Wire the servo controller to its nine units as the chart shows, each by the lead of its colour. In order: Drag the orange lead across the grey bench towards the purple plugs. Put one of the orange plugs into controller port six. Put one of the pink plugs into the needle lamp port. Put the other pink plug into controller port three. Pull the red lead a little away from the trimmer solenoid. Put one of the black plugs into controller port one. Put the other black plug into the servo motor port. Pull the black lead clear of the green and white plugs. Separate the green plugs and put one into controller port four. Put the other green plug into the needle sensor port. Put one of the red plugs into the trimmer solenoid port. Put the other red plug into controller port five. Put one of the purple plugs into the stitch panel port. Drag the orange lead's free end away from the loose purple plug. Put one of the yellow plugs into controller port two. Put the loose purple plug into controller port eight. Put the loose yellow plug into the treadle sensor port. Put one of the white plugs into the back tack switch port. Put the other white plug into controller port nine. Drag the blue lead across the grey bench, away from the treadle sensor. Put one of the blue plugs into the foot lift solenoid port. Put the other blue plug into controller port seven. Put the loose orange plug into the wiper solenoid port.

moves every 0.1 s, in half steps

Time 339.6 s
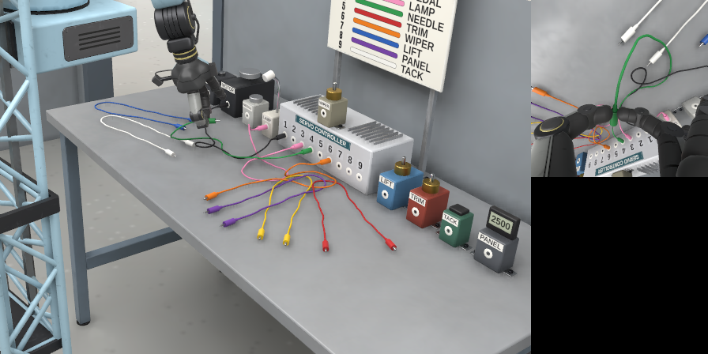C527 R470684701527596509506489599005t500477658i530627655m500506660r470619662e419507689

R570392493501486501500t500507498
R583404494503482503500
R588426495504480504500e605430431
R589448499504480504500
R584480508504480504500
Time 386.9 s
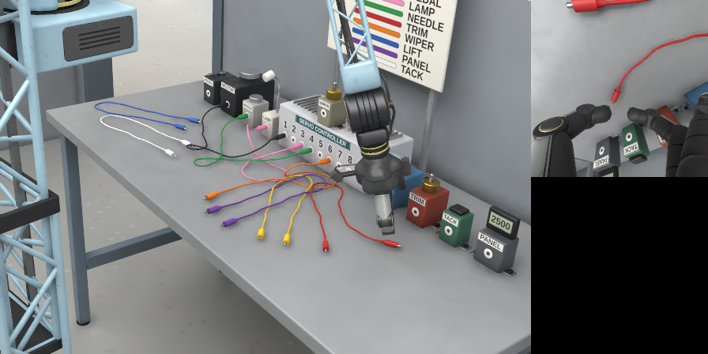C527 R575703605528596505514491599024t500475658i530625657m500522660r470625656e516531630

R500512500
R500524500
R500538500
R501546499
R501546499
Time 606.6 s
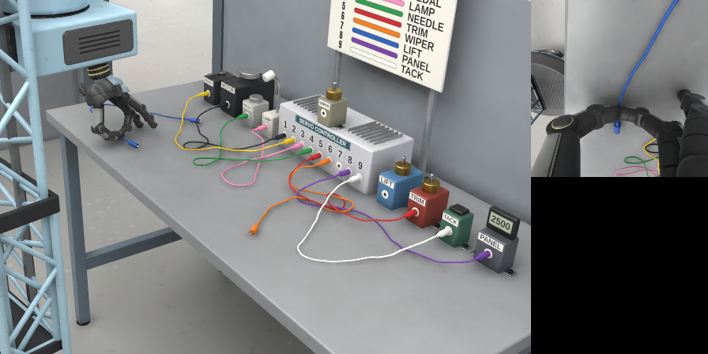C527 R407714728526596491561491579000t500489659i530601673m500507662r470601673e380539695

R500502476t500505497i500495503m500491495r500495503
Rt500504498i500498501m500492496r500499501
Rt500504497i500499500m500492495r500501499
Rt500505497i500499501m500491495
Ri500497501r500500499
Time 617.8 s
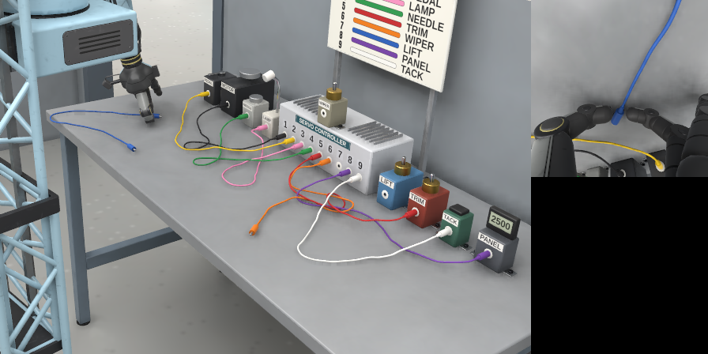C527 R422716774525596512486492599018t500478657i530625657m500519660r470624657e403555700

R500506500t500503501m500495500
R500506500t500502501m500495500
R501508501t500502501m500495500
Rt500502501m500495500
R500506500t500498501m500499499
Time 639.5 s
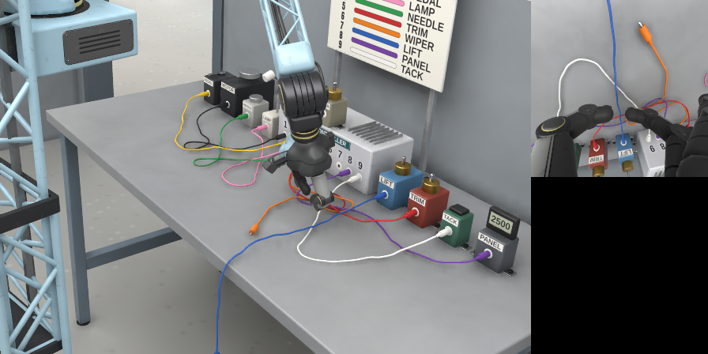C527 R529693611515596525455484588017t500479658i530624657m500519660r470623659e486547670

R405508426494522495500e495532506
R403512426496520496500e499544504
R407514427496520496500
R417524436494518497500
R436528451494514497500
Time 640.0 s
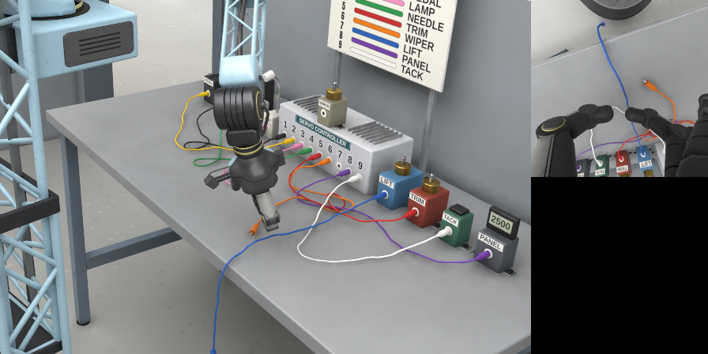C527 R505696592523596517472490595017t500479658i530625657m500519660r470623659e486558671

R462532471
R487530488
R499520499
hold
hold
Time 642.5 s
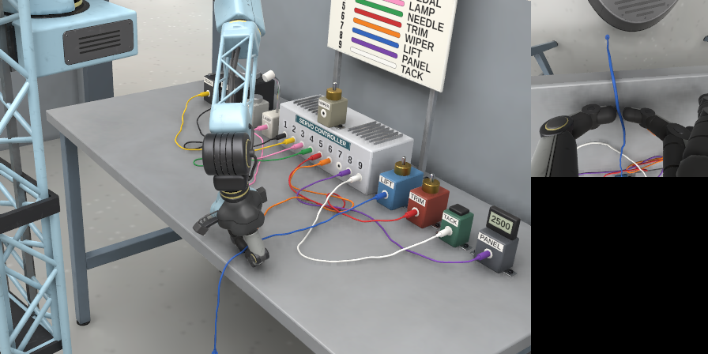C527 R498715589516596525447487584008t500483657i530625657m500514660r470622660e485585668

Rm500495500
Rt500503501m500495500
Rt500503501m500495500
Rt500504500m500495500
Rm500495500
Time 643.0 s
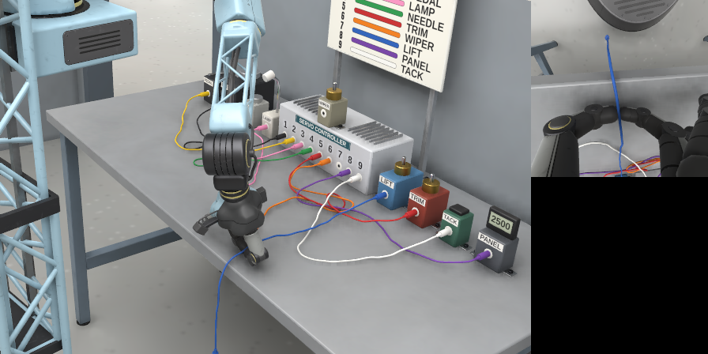C527 R498715589516595525447486584000t500487658i530625657m500508661r470622660e485585668

Rt500504500m500494499
R501496501t500501500i500500501m500496498
R504486504t500503498i500495504m500493495r500499500
R512470508499502499500t500505497i500493506m500489493r500495504
R519452512t500504498i500490508m500493495r500492506
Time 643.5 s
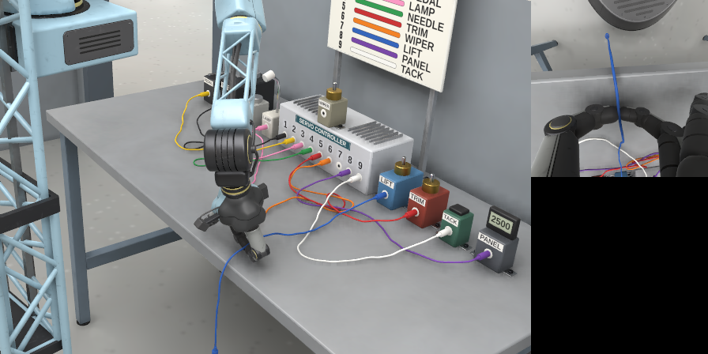C527 R499712590516595525447487584000t500488657i530619662m500507661r470618663e485582669

R523438516497502497500t500503499i500494505m500494497r500495504
R528432517496504499500
R529430518496504499500r500501499
R534430519497504497500i500501499e484424518
R535432521
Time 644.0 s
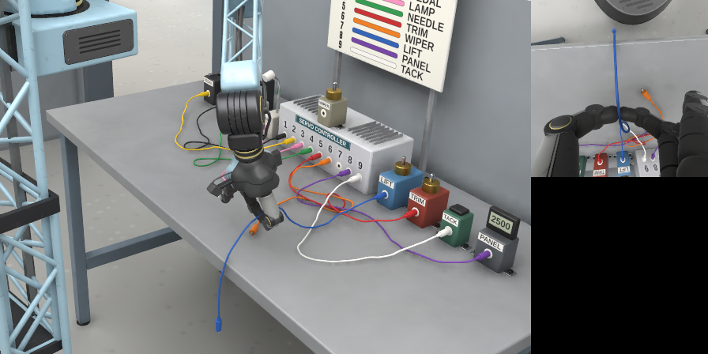C527 R506695594518596522450490586000t500488658i530611668m500508661r470609669e482563674

R538434523499504499500
R541436526e481428512
R544436526499504499500
R544438526500504500500m500493496
R547440526500504500500m500494497
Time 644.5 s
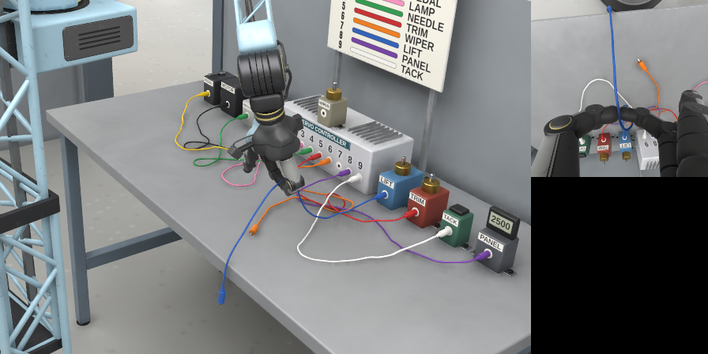C527 R517678601520596520452491587000t500488658i530608670m500508661r470607671e478543676

R548440527500504500500
R548442527500504500500e482436500
R551446527499506501500
R557452527500506500500
R564460528500506500500
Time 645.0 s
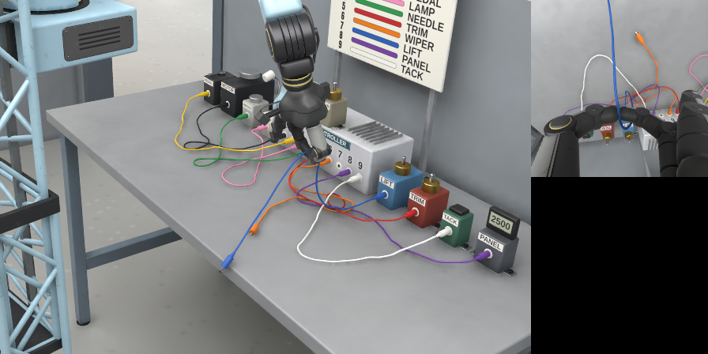C527 R530664608520596519456491589000t500488658i530608670m500508661r470607671e474526675

R568472526500506500500e498474493
R566482525500506500500
R561492519499508499500
R550496516
R534500510501504499500m500493496
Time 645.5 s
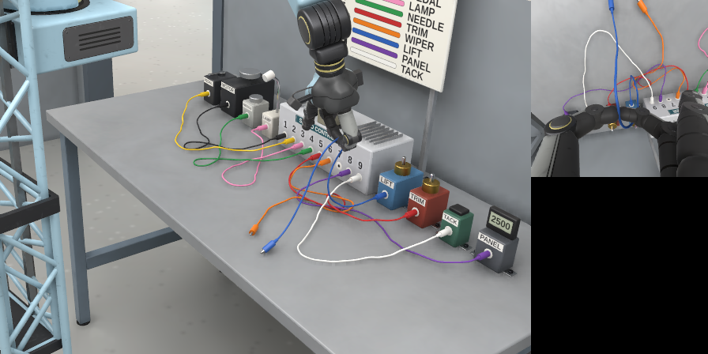C527 R546660613521596518461492592000t500488658i530608670m500508661r470607671e476521673

R519500506r500504497
R507500501
Rr500505497
hold
R500500500
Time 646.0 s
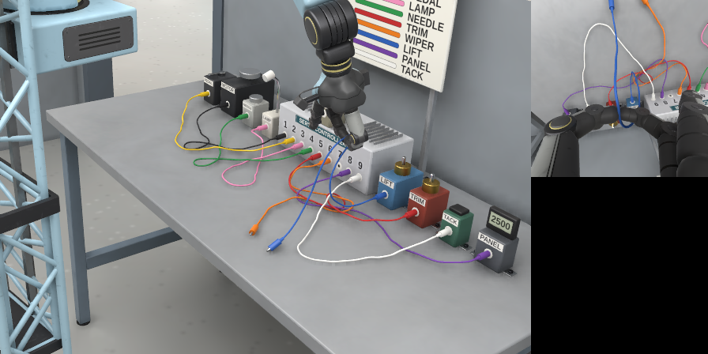C527 R549660614522596518462491592000t500488658i530608670m500508661r470610669e477521672

R500504497500502500500
R500512492500506500500
R500526482500510500500
R503540470500514500500e521538497
R504552460500520500500
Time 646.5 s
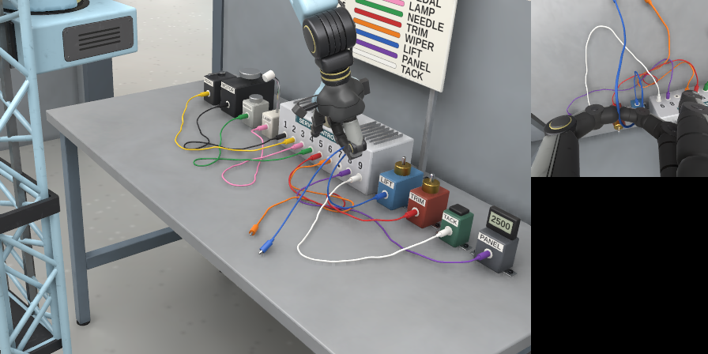C527 R549665610523596517468491594000t500488658i530608670m500508661r470612668e479526671

R506556454500522500500
R512556451500524500500t500504498i500503498r500499501
R519552449500524500500i500502499m500491495r500497502
R527550449500524500500t500505498i500501499e538546478
R528546448499526499500m500489494
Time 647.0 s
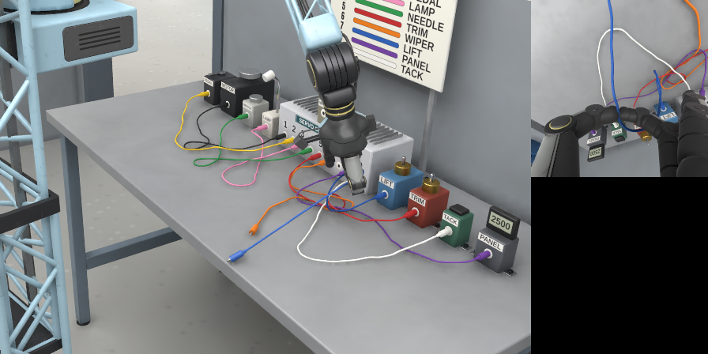C527 R553679598525596511489491599000t500488657i530609670m500507661r470608670e490538666

R531544447499526499500t500506497i500499500m500489493
R533544449501524499500i500496502r500502499
R534544447501522499500i500494503
R533546449500522500500i500493504e535540467
R530546449499522499500i500493503m500489494
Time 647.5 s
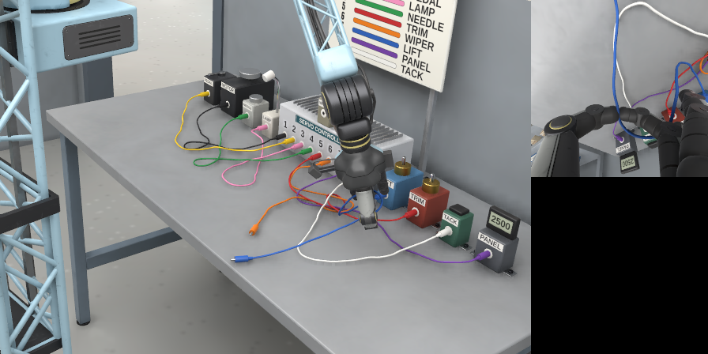C527 R562691584527596506511491599000t500488657i530603672m500507660r470608670e501548656

R529548450499520499500i500494503
R524548452500516500500i500495502
R522544458500514500500i500496502
R517534467499510499500
R510522480499506499500
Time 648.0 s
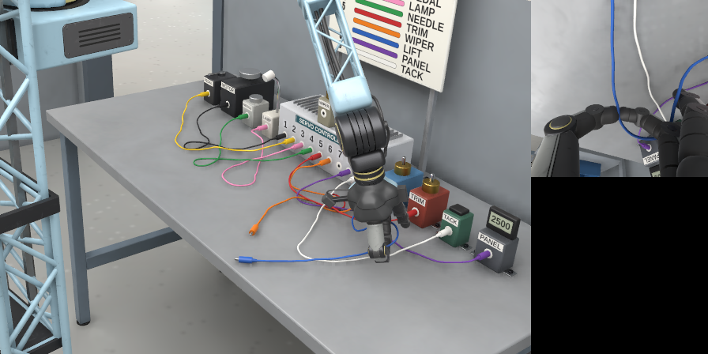C527 R568703572527596501525492596000t500488657i530596676m500507660r470608670e509557646

R505512488501504499500t500505498m500490495
Rt500503499i500499500m500493497r500499500
Rt500502499i500502499m500494497r500501499
Ri500504498
Ri500506497r500499500
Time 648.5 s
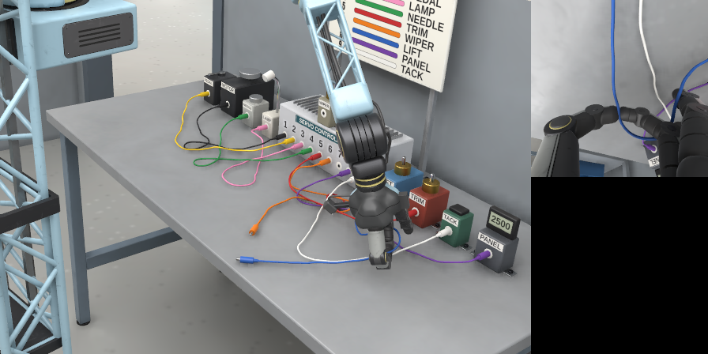C527 R569705571528596501527491596000t500488657i530596676m500507661r470608670e510559645

Rt500503499
Ri500504498
Rr500497502
R501500499r500496502
R505506497
R511514497r500498501
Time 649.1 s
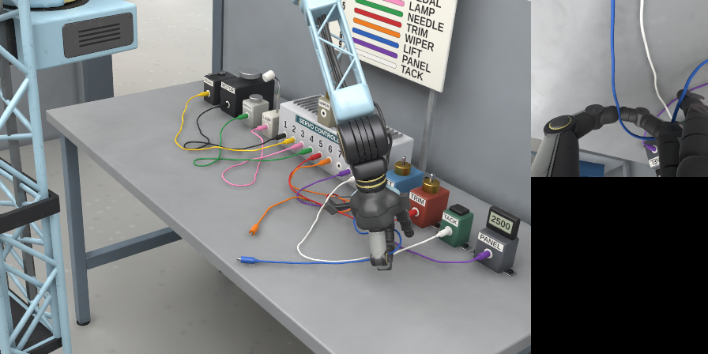C527 R570705570528596501527491596000t500488657i530602673m500507661r470602673e510559644

R517522496
R522526496
R520524496
R515518498
R510510498
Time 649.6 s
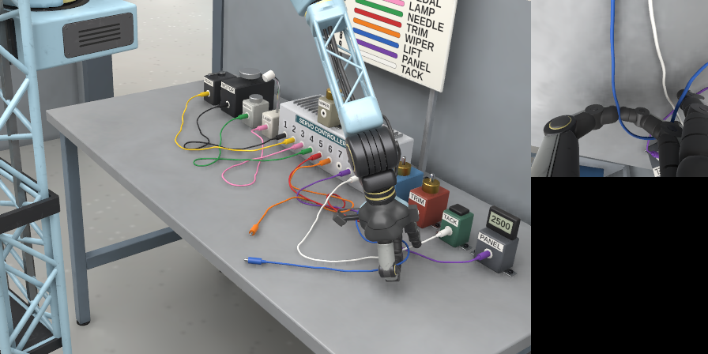C527 R574711570528596501527491596000t500488657i530602673m500507661r470603673e512563640

hold
hold
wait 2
R499502501i500501499
R500504503t500498500i500506497m500500498r500505497
R500504506t500489501i500514491m500511499r500514491
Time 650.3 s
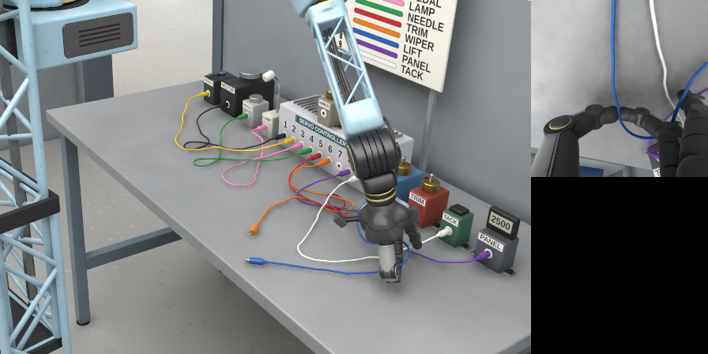C527 R575712570528596501527491596000t500487657i530603672m500507661r470603672e513564640

R502504507t500483502i500519487m500520499r500519487
R503504508t500483502i500516489m500520500r500516489
R503502508i500511491r500511491
R502498510
R503494511
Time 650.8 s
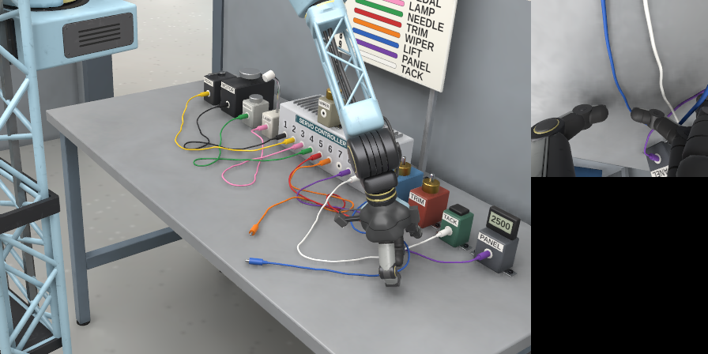C527 R575713572528596501527491596035t500470659i530623658m500528660r470622659e512564641

R503488511t500499499r500503497
R502482510t500500499
R500474508e492480515
R502470507r500504496
R500480503
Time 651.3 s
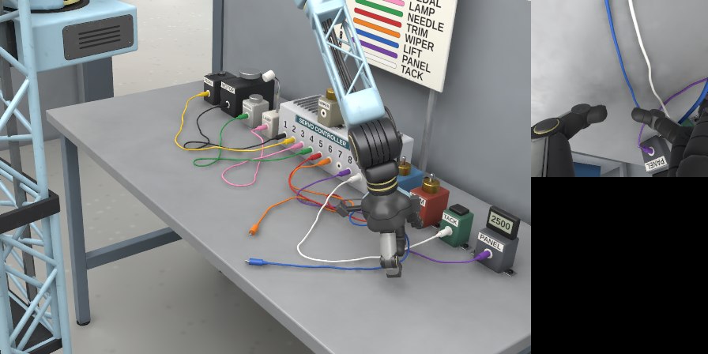C527 R576707574528596501527491596036t500469658i530624657m500529660r470622660e511560643

hold
hold
R501500501
R500496500t500502500m500498500r500503497
R500482500t500505500m500495500
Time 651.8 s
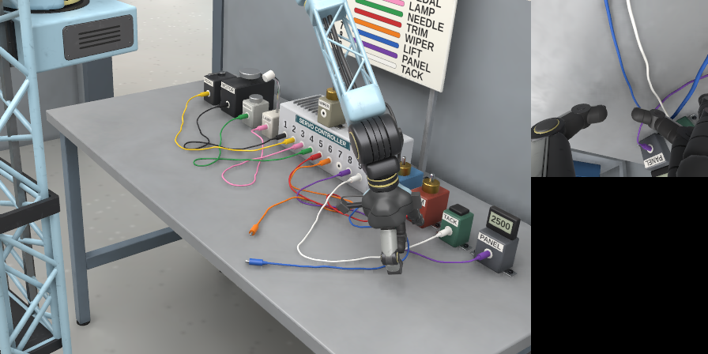C527 R576706574528596501527491596036t500469658i530624657m500529660r470622659e511559643

R497464500500496500500
R487444502500480500500t500504500m500495500r500503497
R475438501499462501500t500503500
R462452501499444501500
R453474501500432500500t500499499i500500501m500498499e491518516
